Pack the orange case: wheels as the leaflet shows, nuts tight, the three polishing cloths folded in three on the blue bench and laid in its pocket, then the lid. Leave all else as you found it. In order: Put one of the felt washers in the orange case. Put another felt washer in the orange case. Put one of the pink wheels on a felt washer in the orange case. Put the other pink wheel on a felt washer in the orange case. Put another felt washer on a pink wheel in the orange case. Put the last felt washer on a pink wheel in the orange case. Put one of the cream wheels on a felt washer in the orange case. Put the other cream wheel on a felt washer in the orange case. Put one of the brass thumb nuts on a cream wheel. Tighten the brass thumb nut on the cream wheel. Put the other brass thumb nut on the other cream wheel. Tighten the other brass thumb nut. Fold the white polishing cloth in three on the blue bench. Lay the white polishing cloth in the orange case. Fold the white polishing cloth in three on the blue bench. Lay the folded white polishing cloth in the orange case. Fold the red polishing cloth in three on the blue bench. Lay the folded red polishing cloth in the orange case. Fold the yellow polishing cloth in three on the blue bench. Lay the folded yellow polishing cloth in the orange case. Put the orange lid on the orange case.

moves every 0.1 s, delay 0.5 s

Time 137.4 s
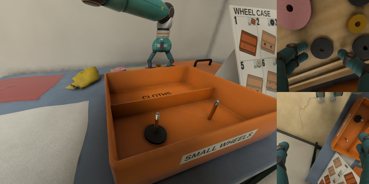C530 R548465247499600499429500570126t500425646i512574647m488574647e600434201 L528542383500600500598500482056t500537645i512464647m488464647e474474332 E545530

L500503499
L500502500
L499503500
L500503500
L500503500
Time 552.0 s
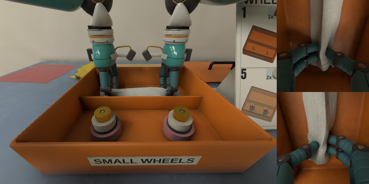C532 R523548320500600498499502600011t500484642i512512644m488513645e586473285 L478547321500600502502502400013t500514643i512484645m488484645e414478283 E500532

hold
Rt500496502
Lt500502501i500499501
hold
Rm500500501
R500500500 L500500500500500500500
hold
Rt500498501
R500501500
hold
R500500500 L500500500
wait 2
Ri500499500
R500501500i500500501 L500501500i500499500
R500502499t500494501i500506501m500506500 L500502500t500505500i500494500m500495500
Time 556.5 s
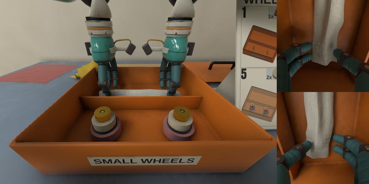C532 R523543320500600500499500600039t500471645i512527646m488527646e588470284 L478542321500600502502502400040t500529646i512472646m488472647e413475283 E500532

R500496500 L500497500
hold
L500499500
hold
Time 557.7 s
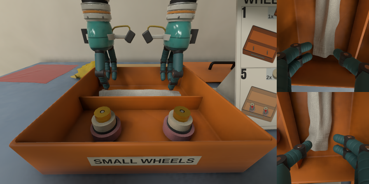C532 R522538320500600500499500600039t500471646i512527646m488527646e588468284 L477537320500600501501501400040t500529646i512472646m488472647e413473283 E500532

R498512499 L499512499
R499510500 L499510499
R500507500 L500507500
R500504500500501500500
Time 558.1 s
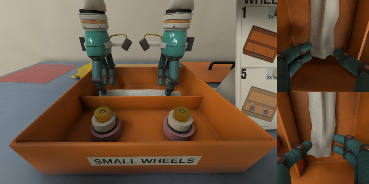C532 R521542318500600500501500600039t500471646i512527646m488527646e587470285 L475541319500600500499500400040t500529646i512472646m488472647e411474282 E500532

hold
hold
hold
Rt500509500i500492500m500493500 L500501500t500491500i500508500m500509500
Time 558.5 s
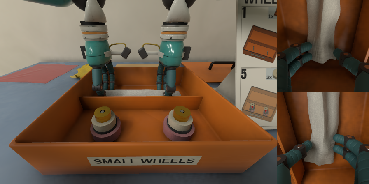C532 R520547318500600500502500600039t500471646i512527646m488527646e586473285 L475546319500600500498500400040t500529646i512472646m488472647e411477282 E500532

Rt500502499i500499500m500499500 Lt500498500i500501500m500501500
Rt500505499i500497500m500497500 Lt500494498i500504499m500504499
Rt500508498i500494499m500494499 Lt500494500i500505500m500506500
Lt500495500i500504500m500505500
Li500504501m500504501
Rt500504499i500496499m500495499 Lt500498500i500504500m500504500
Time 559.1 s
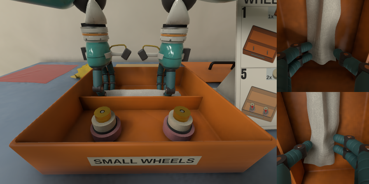C532 R520547318500600500502500600033t500475646i512525646m488525646e586473285 L475546319500600500498500400033t500525646i512475646m488475647e411477282 E500532

Rt500504499i500496499 Li500501500m500501500
Rm500496500 Lt500495499i500503499m500504499
Ri500497500 Lt500492497i500505498m500506498
Rt500502500m500497500 Lm500506498
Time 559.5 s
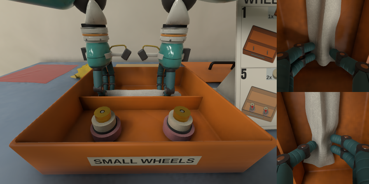C532 R520547318500600500502500600020t500482644i512519646m488520645e586473285 L475546319500600500498500400023t500520645i512478646m488479647e411477282 E500532

Rt500502500i500497500 Lt500495498i500505499
Rt500503500m500498500 Lt500498500i500502500
Rm500498500 Lt500500501
Rt500501500i500499500m500499500 Lt500502502i500499501m500500501
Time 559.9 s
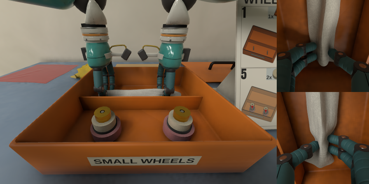C532 R520547318500600500502500600013t500486643i512516645m488516645e586473285 L475546319500600500498500400020t500518645i512480646m488481647e411477282 E500532

Rt500499501
Rt500498501i500500501 Lm500499501
Ri500501501m500501501
hold
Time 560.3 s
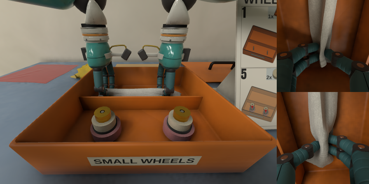C532 R520547318500600500502500600009t500487643i512514645m488514645e586473285 L475546319500600500498500400008t500511643i512485645m488486645e411477282 E500532

Rt500499501 Lt500501500
hold
Rt500499501
hold
Rt500503499i500498499m500497499 Lt500497500i500502500m500502500
Rt500506498i500496499m500495499 Lt500495498i500504499m500504499
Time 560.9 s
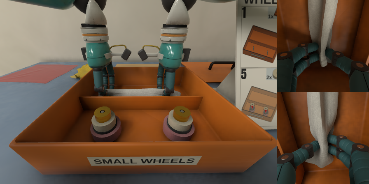C532 R520547318500600500502500600011t500486644i512514646m488515646e586473285 L475546319500600500498500400011t500513645i512484646m488486646e411477282 E500532

Lt500495498
Lt500496499i500504499m500504499
Rt500503499i500497499m500497499
Rt500503499m500497499
Rt500503499i500497499 Lt500497499
Li500503499m500503499
hold
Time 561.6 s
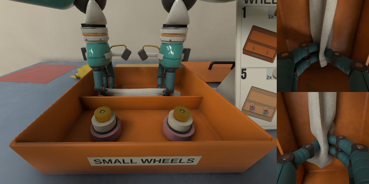C532 R520547318500600500502500600006t500489644i512512645m488512646e586473285 L475546319500600500498500400005t500510643i512487646m488488646e411477282 E500532

hold
R500499500 L500499500i500502500
R500498500 L500498500
R500496500t500503499 L500496500
R500493500 L500493500t500497499
R500490501e499491501 L500490501i500502499
R500488501m500497499 L500488501
R500486501 L500486501
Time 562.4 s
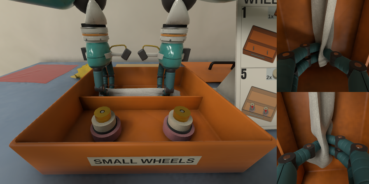C532 R520547318500600500502500600004t500490644i512511645m488511646e586473285 L475546319500600500498500400003t500509644i512488645m488489646e411477282 E500532

R500484501 L500484501
R500483501 L500482502
R500482501 L500482502
R500483502 L499483501
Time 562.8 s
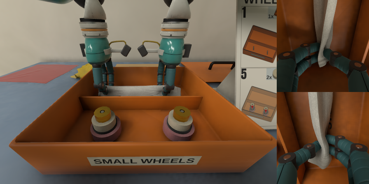C532 R520544318500600500502500600004t500490644i512511645m488511646e586471285 L475543319500600500498500400003t500509644i512488646m488489645e411476282 E500532

R500486502 L500486501
R500489501 L500489501
R500492500 L500492501
R500495500 L500495500
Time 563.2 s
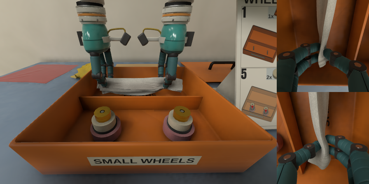C532 R520536318500600500502500600003t500490644i512511645m488510646e586466285 L475535320500600500498500400002t500509644i512489645m488489645e411471282 E500532

L500498500
hold
hold
R500502501 L500502500
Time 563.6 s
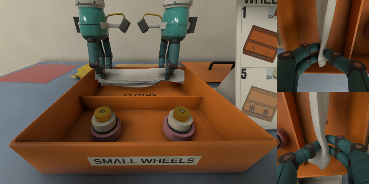C532 R520531319500600500502500600003t500490644i512511645m488510646e586464285 L475530320500600500498500400002t500509644i512489645m488489645e411469282 E500532

R500505501 L500505500
R500508501 L500508499
R500509501 L500509499
R500509502 L500509499
R500508502 L500509499
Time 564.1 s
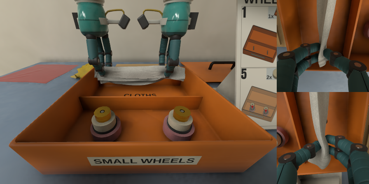C532 R520530319500600500502500600003t500490644i512511645m488510646e586464285 L475529320500600500498500400002t500509644i512489645m488489645e411468282 E500532

R500506501 L500507500
R500505500 L500504500
L500502500
hold
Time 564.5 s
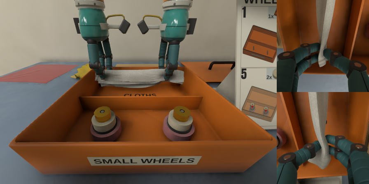C532 R520533320500600500502500600003t500490644i512511645m488510646e586466285 L475532320500600500498500400002t500509644i512489645m488489645e411470282 E500532

hold
hold
hold
hold
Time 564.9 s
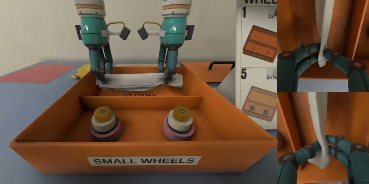C532 R520536320500600500502500600003t500490644i512511645m488510646e586467285 L475535320500600500498500400002t500509644i512489645m488489645e411471282 E500532

Rt500500499i500499500m500501500 Lt500500499i500499500m500501500
Rt500490501i500509501m500509501 Lt500510501i500491501m500491501
Rt500481502i500517501m500518501 Lt500520502i500483501m500482501
Rt500480502i500519501m500519501 Lt500522502i500482501m500481501
Rt500486501 Lt500515501
hold
Rm500502500
hold
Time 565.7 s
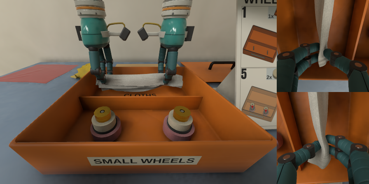C532 R520536320500600500502500600007t500488644i512512646m488512646e586467285 L475535320500600500498500400006t500511644i512487646m488488646e411472282 E500532

hold
hold
hold
hold
